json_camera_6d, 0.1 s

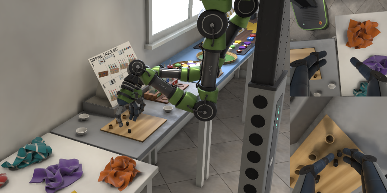R -52 84 2123, 6 91 42, 94 -20 29, 20, tips 0 -19 145, 12 19 147, -12 18 146. L -81 107 1680, 1 92 40, -64 32 -70, 59, tips 0 38 145, 12 -38 146, -12 -38 146. Base. Camera 968, -1 -92 -40
{"right": {"position": [-0.052, 0.084, 2.123], "rotation": [-0.347, -0.371, 0.861, 0.936, -0.201, 0.291], "gripper": 0.020, "thumb": [0.000, -0.019, 0.145], "index": [0.012, 0.019, 0.147], "middle": [-0.012, 0.018, 0.146]}, "left": {"position": [-0.081, 0.107, 1.680], "rotation": [0.771, 0.243, -0.588, -0.636, 0.316, -0.704], "gripper": 0.059, "thumb": [0.000, 0.038, 0.145], "index": [0.012, -0.038, 0.146], "middle": [-0.012, -0.038, 0.146]}, "base": [0.000, 0.000, 0.000]}

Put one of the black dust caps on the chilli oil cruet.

{"right": {"position": [-0.052, 0.094, 2.127], "rotation": [-0.347, -0.371, 0.861, 0.936, -0.201, 0.290], "gripper": 0.021, "thumb": [0.000, -0.020, 0.145], "index": [0.012, 0.019, 0.146], "middle": [-0.012, 0.018, 0.147]}, "left": {"position": [-0.080, 0.107, 1.680], "rotation": [0.771, 0.244, -0.588, -0.636, 0.316, -0.704], "gripper": 0.059, "thumb": [0.000, 0.038, 0.145], "index": [0.012, -0.038, 0.147], "middle": [-0.012, -0.038, 0.147]}, "base": [0.000, 0.000, 0.000]}
